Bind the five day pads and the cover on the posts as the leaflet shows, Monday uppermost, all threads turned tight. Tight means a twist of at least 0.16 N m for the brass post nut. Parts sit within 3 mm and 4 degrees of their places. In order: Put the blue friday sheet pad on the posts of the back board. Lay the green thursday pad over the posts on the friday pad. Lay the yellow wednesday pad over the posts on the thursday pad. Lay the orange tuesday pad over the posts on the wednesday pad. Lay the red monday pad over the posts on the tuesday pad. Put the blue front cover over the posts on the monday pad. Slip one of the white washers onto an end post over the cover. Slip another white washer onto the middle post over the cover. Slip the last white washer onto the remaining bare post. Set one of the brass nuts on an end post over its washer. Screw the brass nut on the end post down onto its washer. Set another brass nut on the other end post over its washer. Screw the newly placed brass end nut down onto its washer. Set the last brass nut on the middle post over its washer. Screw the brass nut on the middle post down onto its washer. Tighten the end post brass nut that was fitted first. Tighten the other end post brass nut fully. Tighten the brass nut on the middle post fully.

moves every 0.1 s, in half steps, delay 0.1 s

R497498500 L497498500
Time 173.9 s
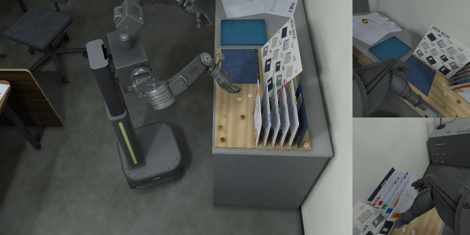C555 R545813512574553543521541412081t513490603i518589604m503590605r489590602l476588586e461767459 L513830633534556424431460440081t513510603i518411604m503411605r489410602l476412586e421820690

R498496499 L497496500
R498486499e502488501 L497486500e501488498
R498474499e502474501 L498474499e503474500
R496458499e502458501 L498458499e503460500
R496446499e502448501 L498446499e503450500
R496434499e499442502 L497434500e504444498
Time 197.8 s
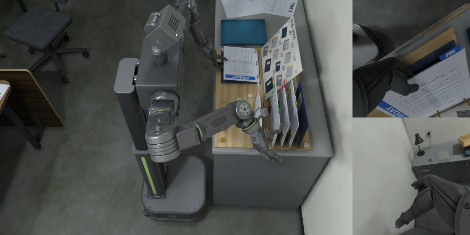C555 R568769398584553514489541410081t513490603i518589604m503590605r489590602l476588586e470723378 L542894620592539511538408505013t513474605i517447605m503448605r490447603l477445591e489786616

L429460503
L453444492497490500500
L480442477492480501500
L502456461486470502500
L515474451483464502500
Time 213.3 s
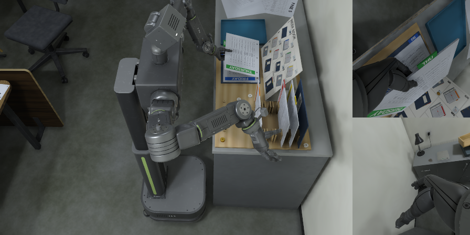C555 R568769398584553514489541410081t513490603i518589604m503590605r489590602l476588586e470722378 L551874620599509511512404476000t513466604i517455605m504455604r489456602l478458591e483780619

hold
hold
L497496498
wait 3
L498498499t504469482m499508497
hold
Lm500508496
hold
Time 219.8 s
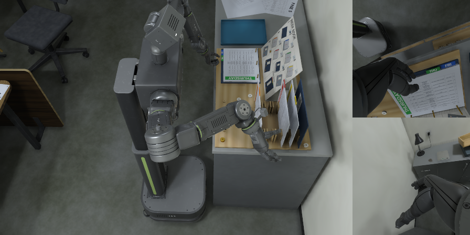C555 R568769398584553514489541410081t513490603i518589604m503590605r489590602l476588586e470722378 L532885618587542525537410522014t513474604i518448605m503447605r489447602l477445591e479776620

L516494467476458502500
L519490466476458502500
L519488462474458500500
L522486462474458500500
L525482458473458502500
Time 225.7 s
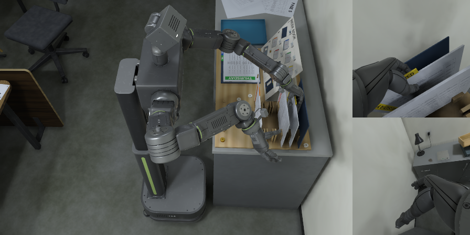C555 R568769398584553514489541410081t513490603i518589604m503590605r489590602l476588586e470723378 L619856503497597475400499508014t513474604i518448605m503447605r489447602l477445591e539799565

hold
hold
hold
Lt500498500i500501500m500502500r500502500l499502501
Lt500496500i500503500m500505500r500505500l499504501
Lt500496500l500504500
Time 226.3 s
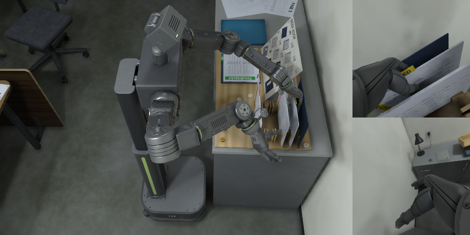C555 R568769398584553514489541410081t513490603i518589604m503590605r489590602l476588586e470723378 L618857503498597475400500508012t513473604i518448605m503449605r489448602l477446592e539800564

Lt499496500i500503500m500505500r500505500l500506500
Lt499496500i500504500m500505500r500505500l500506500
Lt500496500m500505500r500505500l500505500
Lt500499500i500504500m500501500r500502500l500504500
Lt500501500i500504501r500500499
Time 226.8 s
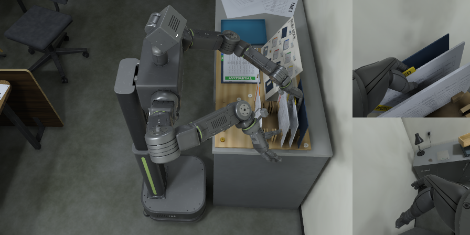C555 R568769398584553514489541410081t513490603i518589604m503590605r489590602l476588586e470723378 L619857503498597475400500508002t512469605i518453605m503454606r489455603l477454592e539800564

Li500504500m500499499
Lt501492498i499503499m500503499r501502499l501502499
Lt502478491i499509495m501507497
Lt504467482i498516491m501510495r501504499l501503499
L496494502t505465479i499518490m501511494r501505498
L496472502t505467480
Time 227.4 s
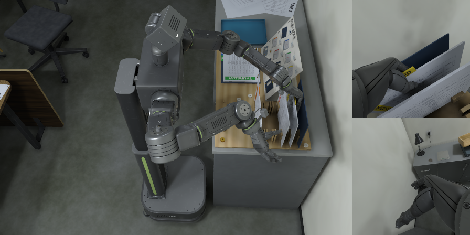C555 R568769398584553514489541410081t513490603i518589604m503590605r489590602l476588586e470723378 L619857503498597475400500508000t513467604i518456605m503455605r490455602l477456592e539800564

L499444502i498517491
L499406502
L496380502
L496364502e514444518
L496358502e515434517
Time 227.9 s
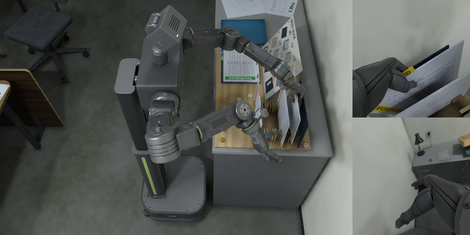C555 R568769398584553514489541410081t513490603i518589604m503590605r489590602l476588586e469723378 L619845503498597475400500508000t512466604i517456605m503455605r490455602l476456592e539796567

L497356500
L496358502t504468481i499520490r500502499
L498358503
L496358502
L489362507500504497500
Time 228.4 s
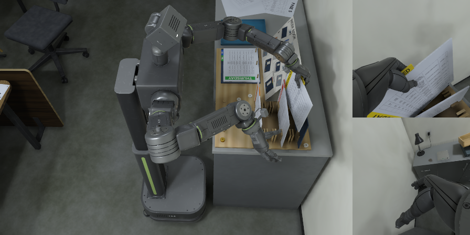C555 R568769398584553514489541410081t513490603i518589604m503590605r489590602l476588586e470723378 L619817503498597475400500508000t514465604i518454605m503456605r490457601l477458591e542783570

L479372514498510493500e498446519
L460404529494522488500e484466551
L443438542491532483500
L430466555492538478500
L423478560493542479500t502469482
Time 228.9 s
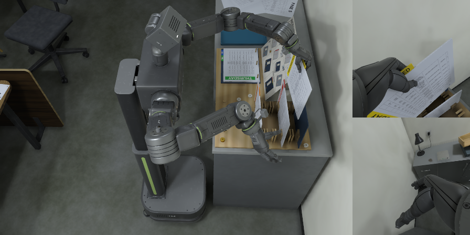C555 R568769397584553514489541410081t513490603i518589604m503590605r489590602l476588586e469723378 L614794506501596473402506518000t514465604i518454606m503456605r490457601l477458591e540774576

L420484564496544479500
L416488566498544480500
L413492569502546481500
L408496573505546481500
L404500578508546483500
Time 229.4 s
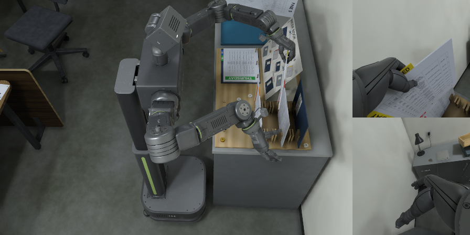C555 R568769398584553514490541410081t513490603i518589604m503590605r489590602l476588586e469723378 L598790519507595469413521545000t514465604i518454606m503456605r490457601l477458591e527777596

L401506582511544486500e405488573
L398512586514544488500
L396518589519542489500
L396524592522542492500
L399530591525540494500
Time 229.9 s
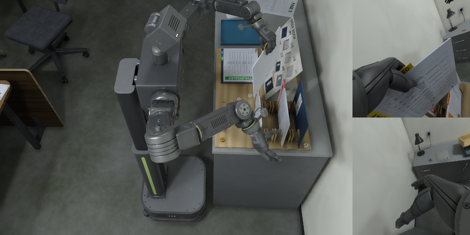C555 R568769398584553514489541410081t513490603i518589604m503590605r489590602l476588586e470723378 L578791536509596475435525572000t514465604i518454606m503456605r490457601l477458591e506776612

L402536591528538496500
L402540591528534499500t501470482i498521489m501511494
L406546592532532502500
L409552591533532503500
L412558591536532505500
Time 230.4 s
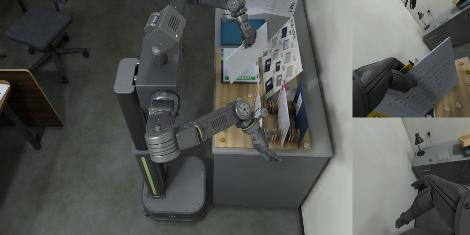C555 R568769398584553514489541410081t513490603i518589604m503590605r489590602l476588586e470723378 L558799555508599491456511589000t514465604i518454606m502456605r490457601l477458591e484769619

L415562591538530507500
L420566590538530507500
L424568588539530508500
L431570586539530508500t501470483m503512493
L436572582539528508500
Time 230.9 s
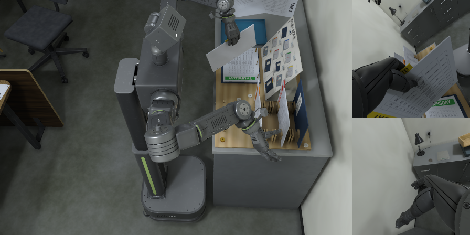C555 R568769398584553514489541410081t513490603i518589604m503590605r489590602l476588586e470723378 L541812574505599516477486596000t513465604i518454606m502456605r490457601l477458591e469761620

L443574577539530508500
L448574574539530508500e484490498
L456572570538532507500
L461570566539532505500
L468568561538532504500
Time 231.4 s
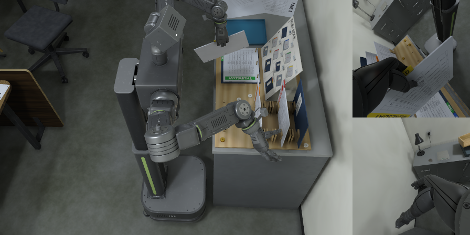C555 R568768398584553514489541410081t513490603i518589604m503590605r489590602l476588586e470722378 L530827591507591540498460591000t513466604i518454605m501457605r490458601l477458591e463758619

L473566558537534501500
L480566552536534500500
L485564549535536497500
L489562544534536496500t501468481i498519490m503512492r500501500
L493558542533538493500
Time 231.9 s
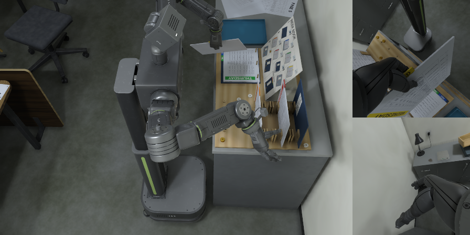C555 R568769398584553514489541410081t513490603i518589604m503590605r489590602l476588586e470722378 L526841604517578559519438576000t513466604i518455605m501457605r490458601l477458591e465757619

L499554537532538492500
L503550532530538490500i498517491m501512493
L507548531529538489500
L509546527527540488500
L513542525525540487500i499518491m499511494r500502499
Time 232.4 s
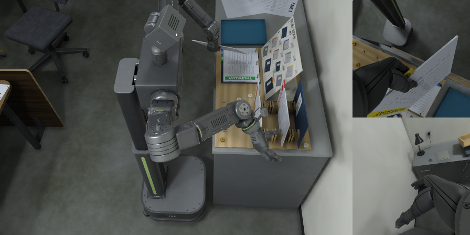C555 R568769398584553514489541410081t513490603i518589604m503590605r489590602l476588586e470722378 L527852613538563568533422554000t513466604i517455605m505456605r490457602l477458591e469760620

L516540522525540487500
L518536519524540486500
L522534517523542483500
L523532513522542484500
L526528512521542483500i499516492
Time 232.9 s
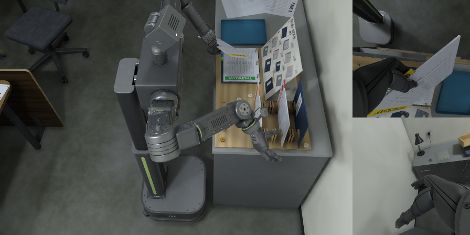C555 R568769398584553514489541410081t513490603i518589604m503590605r489590602l476588586e470722378 L532860618562546563537412529000t513466604i518456605m507455605r489457602l477458591e473764620

L528526509521542483500
L530524510519542482500
L532522507519542482500
L534520506518542481500
L535516504518542481500
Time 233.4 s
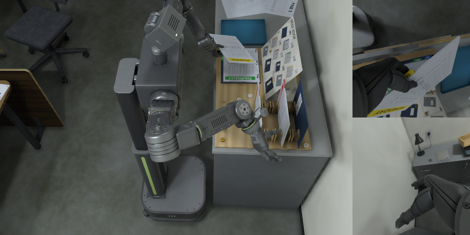C555 R568769398584553514489541410081t513490603i518589604m503590605r489590602l476588586e470722378 L539865620583530547531405505000t512466604i517455605m507455605r489457602l477458591e476769620

L538514504518544481500i499517492m497513493r500503499
L539512502516544482500
L537514501516542482500
L527522501511532486500t503468481i498515492
L518532499507522491500
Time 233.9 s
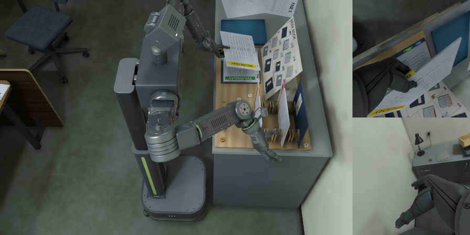C555 R568769398584553514489541410081t513490603i518589604m503590605r489590602l476588586e470722378 L548868620597513522517402486000t512466604i519456605m506456605r489456602l477458591e478774620

L508526499
Lt503468482i500518491r501503499
L498504499501502498500
L497498498
Li499516492m499513492
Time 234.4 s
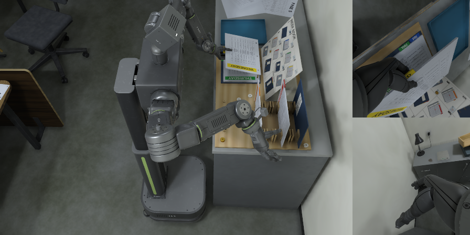C555 R568769398584553514489541410081t513490603i518589604m503590605r489590602l476588586e470722378 L551872620599509513511402481000t512466604i517455605m505456605r489457602l477458591e481779619

hold
hold
hold
Lt503468481m501512493r501503498
L498496499
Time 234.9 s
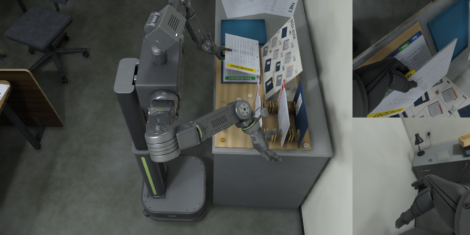C555 R568769398584553514489541410081t513490603i518589604m503590605r489590602l476588586e470722378 L551872620599509512511402481000t512467604i517455605m504456605r489458602l477458591e481779619

Lm501511494
hold
Lr500501499
Lm499513492r500502499
hold
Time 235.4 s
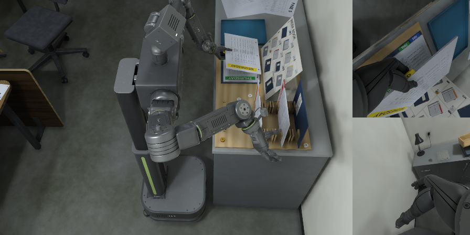C555 R568769398584553514489541410081t513490603i518589604m503590605r489590602l476588586e470722378 L551872620599509512511402481000t513466604i517455605m507455605r490457601l477458591e481779619

Lt505469482m499514492
hold
hold
hold
Lr500501500
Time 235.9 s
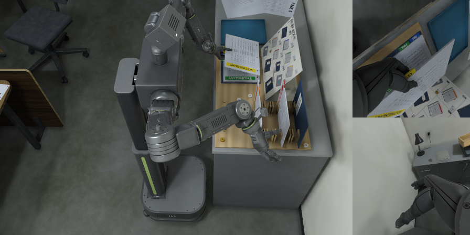C555 R568769398584553514489541410081t513490603i518589604m503590605r489590602l476588586e470722378 L551872620599509512511402481000t513466604i517455605m502457604r490458601l477458591e481779619

hold
hold
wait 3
L498508496501500496500
L499520494501498496500
L499528494501498496500
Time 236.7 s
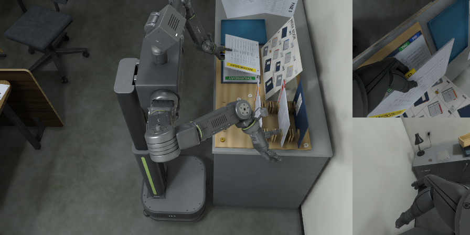C555 R568769398584553514489541410081t513490603i518589604m503590605r489590602l476588586e470722378 L551873620599508512511402481000t513466604i517455605m502457604r490458601l477458591e481779619

L501532496501498496500
L500530497501498496500
L500530497
L498526499
L498524499
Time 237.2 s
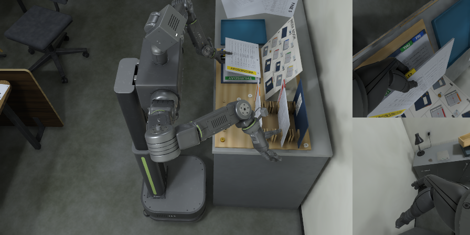C555 R568769398584553514489541410081t513490603i518589604m503590605r489590602l476588586e470722378 L551879619599506514509402481000t513466604i517455605m502457604r490458601l477458591e484786618

L498522499501500498500
L498520499
hold
hold
hold
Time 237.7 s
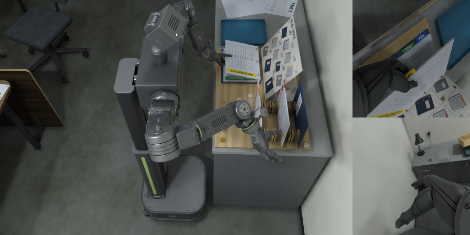C555 R568769398584553514489541410081t513490603i518589604m503590605r489590602l476588586e470722378 L551884619599506514508402480000t513466604i517455605m502457604r490458601l477458591e486790616

hold
L497498498t504476488i500513494m502510495
Lt501491497i500504498m501503498
Lt500501500i499500500m500499500r500499500l500499500
Lt499501500i499499500m500498500r500498500l500498500
Lt499501500i500498500m500498500r500497500l500497500
Lt500502500i500498500m500498500r500497500l500497500
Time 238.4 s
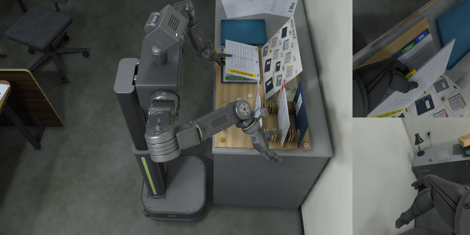C555 R568769398584553514489541410081t513490603i518589604m503590605r489590602l476588586e470722378 L551884619599505514508402480002t513469605i517453605m502455605r490457601l478458591e486790616

Lt500505500i500495500m500495500r500493500l499493500
Li500495500m500494500r500493501l499492500
Li501495500m501494500r500494501
Lm501496500l500495501
L498500499499500502500m502498500
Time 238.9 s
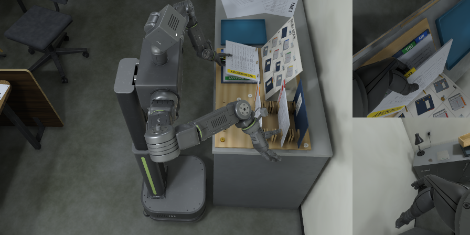C555 R568769398584553514489541410081t513490603i518589604m503590605r489590602l476588586e470722378 L551884619599505514508402480014t513473605i517446605m502447605r490449602l477449591e486790616

L497506500492498507500i500500499m501500500l500498500
L494512501483498512500i500501499m501502500
L492520501474496518500
L487526500469494524500i500502500m500503500
L480528502468494531500
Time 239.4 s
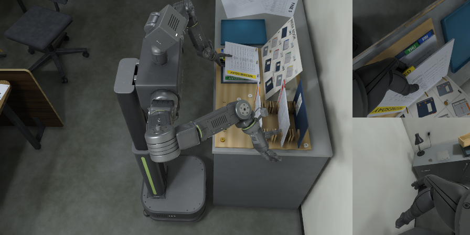C555 R568769398584553514489541410081t513490603i518589604m503590605r489590602l476588586e470722378 L551886619598512514514402488016t513474605i518444605m504446605r490448602l477446591e485789616

L475524503475496536500i500502501
L466518501481498534500i500502501m500502500
L456512501488500529500i500502500
L436506504495500519500
L421498504
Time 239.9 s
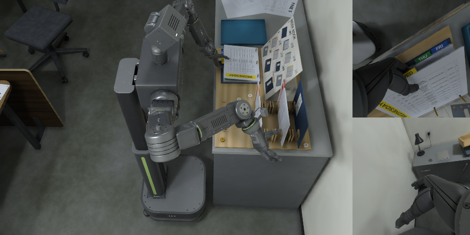C555 R568769398584553514489541410081t513490603i518589604m503590605r489590602l476588586e470722378 L545892620592536513536407505013t513474605i518447606m503448605r490447602l477445591e485786617

L419472506m500499500
L435448503497498500500
L469442488491490498500
L499452472482480497500
L525472458475470496500
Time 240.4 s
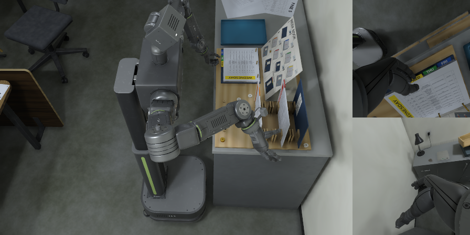C555 R567768398584553514489541410081t513490603i518589604m503590605r489590602l476588586e470722378 L532886620591540514539408508013t513474605i518448605m503448606r490448602l477445591e479777620

L536488450471466495500
L540498448470464497500
L540498445467464497500
L539496447466464499500
L539494447466464501500
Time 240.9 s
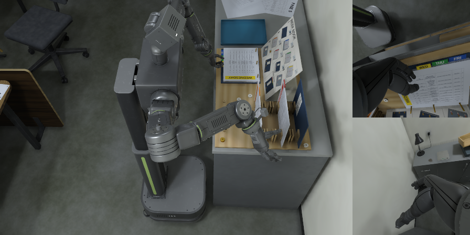C555 R568769398584553514489541410081t513490603i518589604m503590605r489590602l476588586e470722378 L538883611587542527532412534013t513474605i518448605m503448606r490448602l477445591e480777619

L540492445465466503500
L540490445465466503500
L542484446464466505500
L540482445465466506500
L539478447464468507500
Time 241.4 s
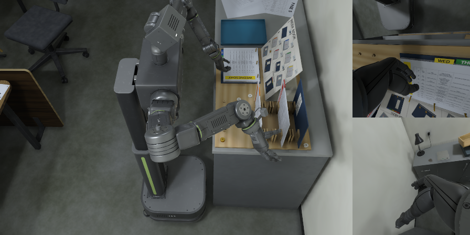C555 R568769398584553514489541410081t513490603i518589604m503590605r489590602l476588586e470722378 L547882601578551536521424562013t513474605i518448605m503448606r490448602l477445591e483780619

L539476447464470507500
L539472447463470509500
L539470447461470511500
L537466445460472512500
L537462445460472512500e524496496
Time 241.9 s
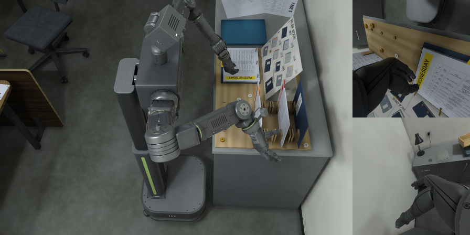C555 R568769398584553514489541410081t513490603i518589604m503590605r489590602l476588586e470722378 L555878590565566538509444583013t513474605i518448605m503448606r490448602l477445591e487781618

L537458445462474513500
L537454445461474515500
L534450446461474518500
L534446446461476518500
L533442445461476518500
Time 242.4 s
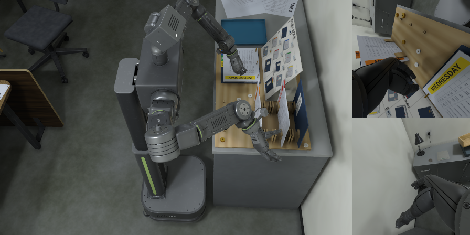C555 R568769398584553514489541410081t513490603i518589604m503590605r489590602l476588586e470723378 L563870578551581528496469595013t513474605i518448605m503448606r490448602l477445591e491780617

L531438443460476519500
L531434443461476521500
L531430443462478523500
L528426444463478525500
L527424442465476526500
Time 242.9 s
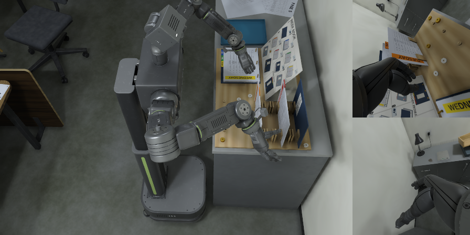C555 R568769398584553514489541410081t513490603i518589604m503590605r489590602l476588586e470723378 L569858567535593512481495598013t513474605i518448605m503448606r490448602l477445591e495780616

L524420443466476524500
L523420442468474526500
L520418442469472527500
L517420442472472529500e527486491
L513424441475470529500
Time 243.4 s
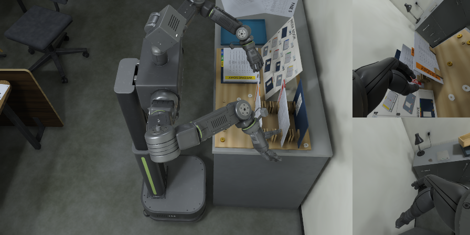C555 R568769398584553514489541410081t513490603i518589604m503590605r489590602l476588586e470723378 L574842554517598493463513592013t513474605i518448605m503448606r490448602l477445591e499779614

L511428440478468528500
L508434441481464528500
L507440439484462528500
L504452440486460525500
L501462440490458523500
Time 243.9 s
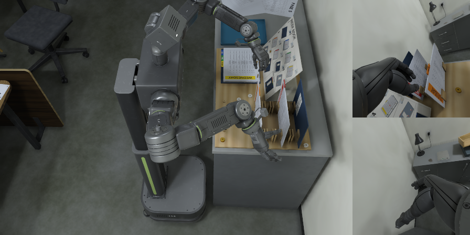C555 R568769398584553514489541410081t513490603i518589604m503590605r489590602l476588586e470723378 L577827541500598480439516578013t513474605i518448605m503448606r490448602l477445591e505776612

L498476440492456519500
L498488440495454519500
L497504439498454516500
L497516439499452514500
L494530439501452511500
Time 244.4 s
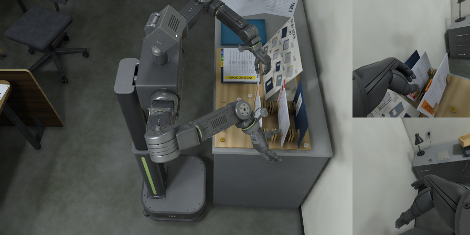C555 R568769398584553514489541410081t513490603i518589604m503590605r489590602l476588586e470723378 L577823529492596474417508555013t513474605i518448605m503448606r490448602l477445591e511775609

L494544439503450510500
L492558438505450506500e556534450
L494568439505452504500e558542441
L496566446504458501500e553542442
L496558456504466501500
